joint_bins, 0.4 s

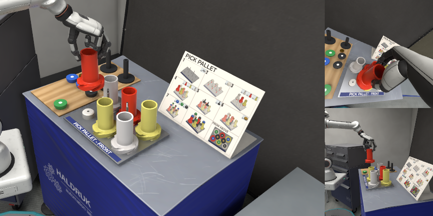R joints -29 -21 114 -40 65 19, 482 171 334, 1 -2 -100, 100 -1 1, 57, tips 21 27 177, 34 104 178, 8 105 178, -15 61 79, -31 59 72. Torso joints 462. Base. Camera 166 -1123 1053, 36 72 -59, 91 -41 6

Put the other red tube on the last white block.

110 137 163 114 89 188 78 128 128 128 128 128 128 128 128 128 128 128 128 128 128 128 128 128 128 128
